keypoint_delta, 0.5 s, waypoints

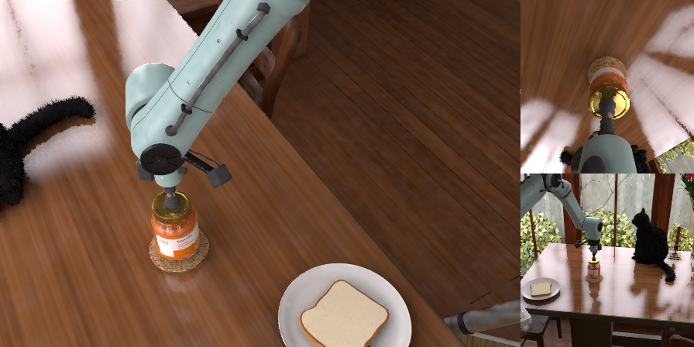R -130 674 580, 0 100 0, -27 0 -96, 0. Camera 793, 1 72 69, 100 -1 0

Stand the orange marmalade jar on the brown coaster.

R501507501
